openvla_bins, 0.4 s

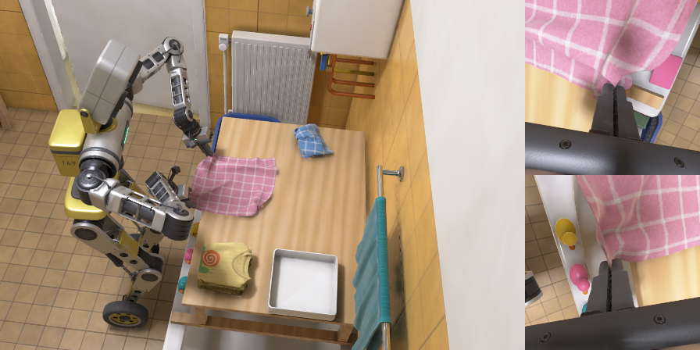R -273 112 1994, 44 41 80, 90 -19 -40, 2. L -216 -86 2154, 42 65 63, -90 19 39, 2. Base. Camera 2484, 4 -62 -78

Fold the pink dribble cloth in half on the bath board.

128 128 128 128 128 128 55 128 128 128 128 129 127 55 128 128 128
